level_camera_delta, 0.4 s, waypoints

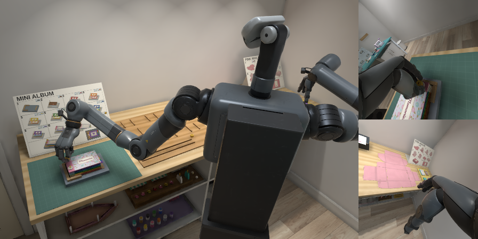R 653 509 1124, 0 100 0, 22 0 98, 96, tips 17 -13 122, 29 106 123, 6 107 125, -18 107 121. L -450 760 867, 0 100 1, 25 -1 97, 15, tips 17 -30 124, 25 -62 125, 6 -62 125, -13 -41 66. Base. Camera 847, 4 52 85, 100 -7 0

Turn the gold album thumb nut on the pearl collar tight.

R501500500 L501500500499509500485t501491498i500506498m500505498r500500498 B500500500
